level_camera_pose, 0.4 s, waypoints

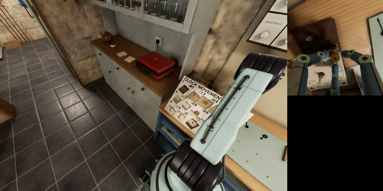R 622 614 499, -1 100 0, -20 0 -98, 36, tips 0 -26 146, 23 13 146, -22 13 147. Base. Camera 1529, 0 75 66, 100 0 0
R655653375499600500480500402036t500500500i500500500m500500500 B500500500

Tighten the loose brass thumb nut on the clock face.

R656652375499600500568501426036i500500499
